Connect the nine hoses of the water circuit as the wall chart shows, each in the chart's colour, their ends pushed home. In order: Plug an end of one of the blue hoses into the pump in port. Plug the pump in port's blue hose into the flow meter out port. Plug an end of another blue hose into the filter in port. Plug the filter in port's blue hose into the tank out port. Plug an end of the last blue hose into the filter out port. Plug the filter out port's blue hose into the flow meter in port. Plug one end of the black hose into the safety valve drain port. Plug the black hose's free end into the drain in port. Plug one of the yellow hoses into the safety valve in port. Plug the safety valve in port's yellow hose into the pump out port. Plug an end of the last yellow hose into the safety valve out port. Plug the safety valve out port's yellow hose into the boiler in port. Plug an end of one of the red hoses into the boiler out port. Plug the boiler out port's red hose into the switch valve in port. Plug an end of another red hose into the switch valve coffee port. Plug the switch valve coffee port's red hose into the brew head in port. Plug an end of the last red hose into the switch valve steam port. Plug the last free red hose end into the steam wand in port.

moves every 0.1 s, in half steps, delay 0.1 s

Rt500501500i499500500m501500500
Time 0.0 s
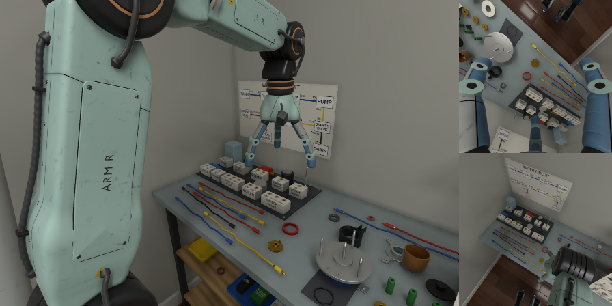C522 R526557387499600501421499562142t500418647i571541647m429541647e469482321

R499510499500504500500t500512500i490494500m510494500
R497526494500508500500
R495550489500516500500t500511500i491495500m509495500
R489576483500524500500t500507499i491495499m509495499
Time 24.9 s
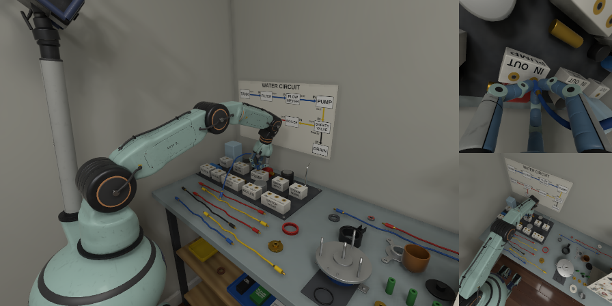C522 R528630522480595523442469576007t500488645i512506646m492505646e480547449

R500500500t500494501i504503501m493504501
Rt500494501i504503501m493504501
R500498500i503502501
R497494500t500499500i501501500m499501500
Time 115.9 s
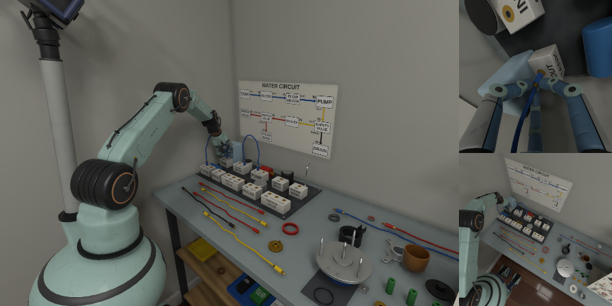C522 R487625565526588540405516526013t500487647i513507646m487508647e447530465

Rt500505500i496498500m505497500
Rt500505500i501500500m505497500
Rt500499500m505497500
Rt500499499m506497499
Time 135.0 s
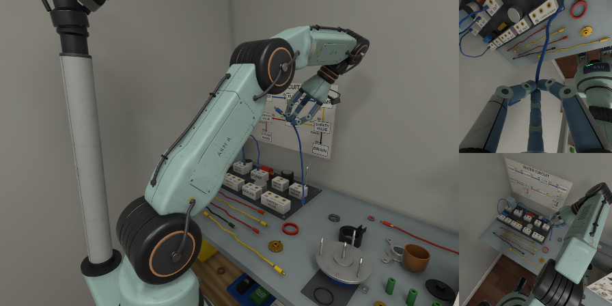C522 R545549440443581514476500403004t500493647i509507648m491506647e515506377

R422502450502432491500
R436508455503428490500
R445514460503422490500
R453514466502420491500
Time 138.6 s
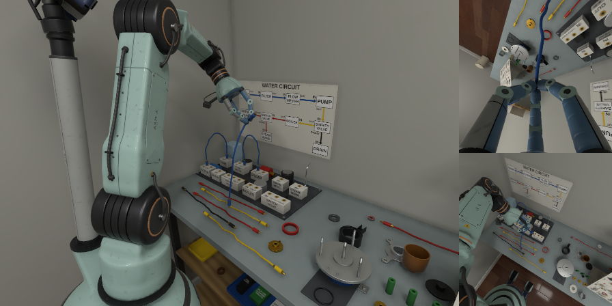C522 R508549447547581464562500579004t500493647i509507648m491506647e459484385

B499537500
B500535500
B500534501
B500532501
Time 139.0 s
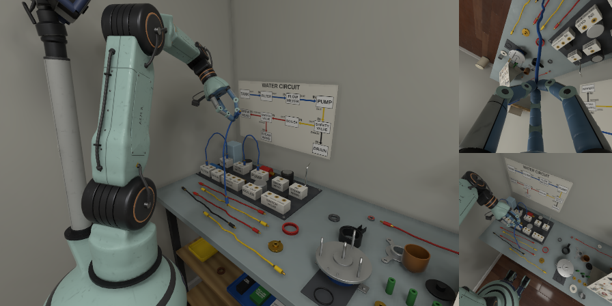C522 R497549459547581464562500579004t500493647i509507648m491506647e448484396

B500529500
B500526500
B499521500
B499517500
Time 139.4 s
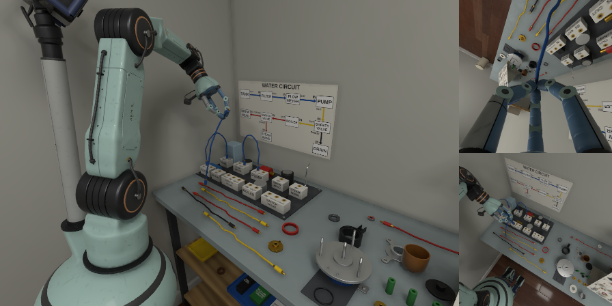C522 R489549468547581464562500579004t500493647i509507648m491506647e440484406

B500513500
B500508500
hold
hold
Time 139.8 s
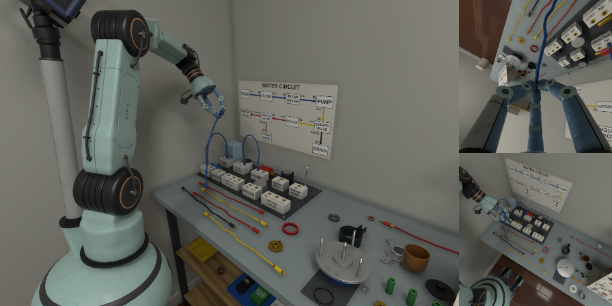C522 R485549471547581464562500579004t500493647i509507648m491506647e435484410

hold
hold
hold
hold
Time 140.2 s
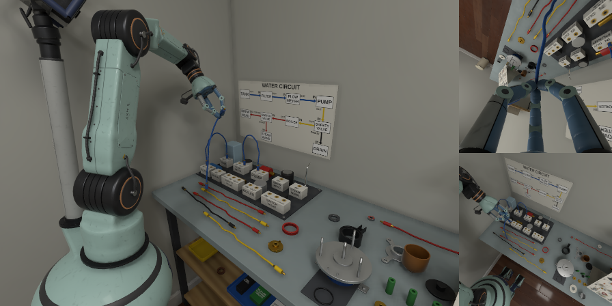C522 R486549471547581464562500579004t500493647i509507648m491506647e435484410

hold
hold
hold
R504512498
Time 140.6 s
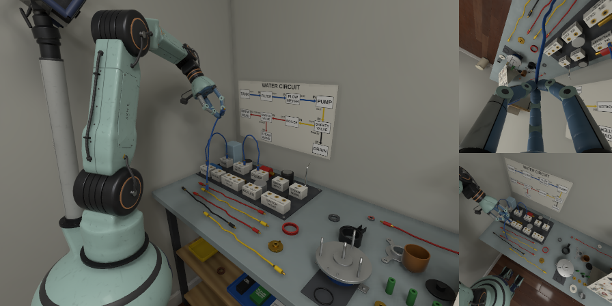C522 R486549471547581464562500579004t500493647i509507648m491506647e435484410

R512526494499500502500
R524546488
R534562483
R540572481
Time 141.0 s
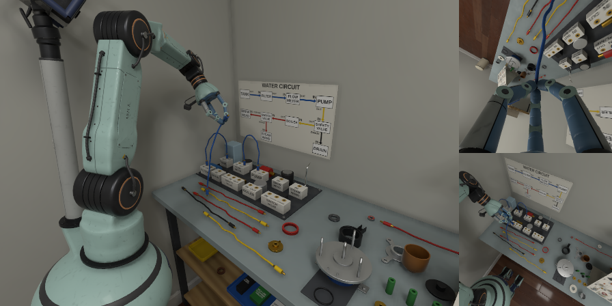C522 R489557469546581463562501579004t500493647i509507648m491506647e436484410

R544576479503500502500
R546574477505500506500
R546572477507500511500
R547574478510500516500
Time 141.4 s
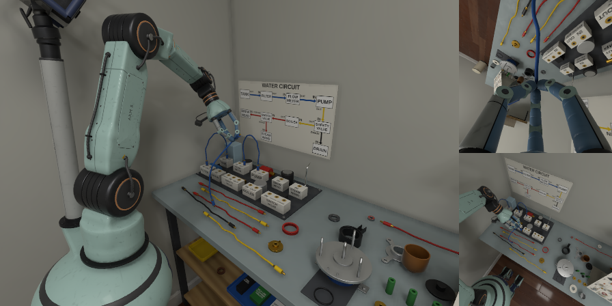C522 R499573464543583465562501578004t500493647i509507648m491506647e440486412

R553574478512500520500
R561574477513502525500
R571578477515504532500
R576578478519502535500
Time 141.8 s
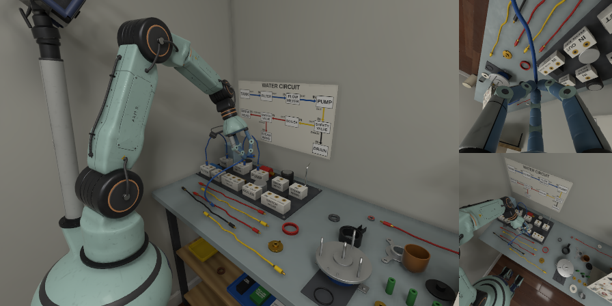C522 R511590460528592472563505578004t500493647i509507648m491506647e447488414

R576576478521502532500
R577578476525500527500
R576576478527498521500
R572574475525498514500
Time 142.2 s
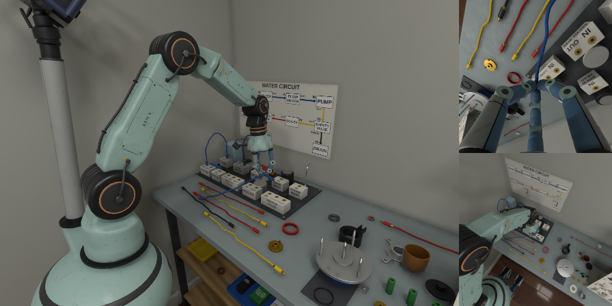C522 R527607455506599488562506578004t500493647i509507648m491506647e463497417

R569570473518500509500
R562562475510500503500
R555556475
R543550480
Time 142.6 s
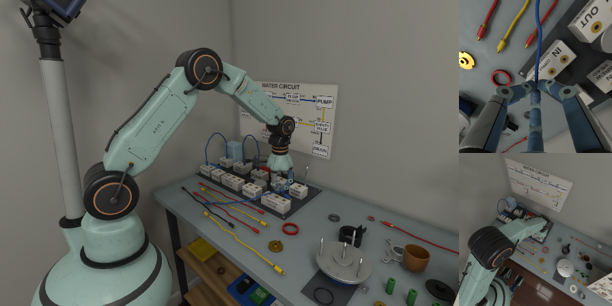C522 R542622450500600500562501578004t500493647i509507648m491506647e478507416

R528542487
R518530494
R508518496t500523486m527484479
Rt500515490i479487484m520488485
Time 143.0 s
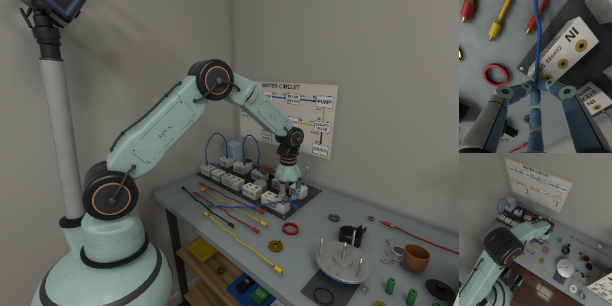C522 R548630447500600500562500578004t500493647i509507648m491506647e485514416

R500502500t500499497i495496494m505497495
Rt500489499i507502498m494504499
Rt500487500i509504499m492505500
Rt500488501i511506501m491506501
